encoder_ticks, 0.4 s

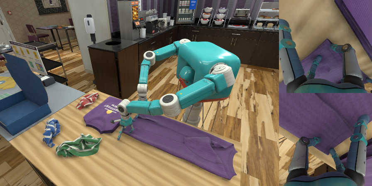R joints 82 10 -99 69 -91 63 -67, 435 19 818, 0 1 -100, 80 -59 0, 34, tips 0 -24 123, 92 0 112, 0 24 123, -96 0 108. L joints 67 28 -74 51 -101 73 0, 567 201 817, 0 -1 -100, 81 -59 0, 34, tips 0 24 123, 96 0 108, 0 -24 123, -95 0 110. Torso joints 497. Base. Camera 539 916 1590, -8 -83 -55, -99 11 -2
2983,2157,923,2829,1013,2760,1282,34,0,-24,123,92,0,112,0,24,123,-96,0,108,2806,2363,1204,2633,898,2877,2049,34,0,24,123,96,0,108,0,-24,123,-95,0,110,497,0,0,2048

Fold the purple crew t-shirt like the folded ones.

2978,2152,921,2818,1012,2758,1276,34,0,-24,123,96,0,108,0,24,123,-96,0,108,2804,2357,1203,2621,898,2874,2043,35,0,24,123,96,0,108,0,-24,123,-96,0,108,497,0,0,2048
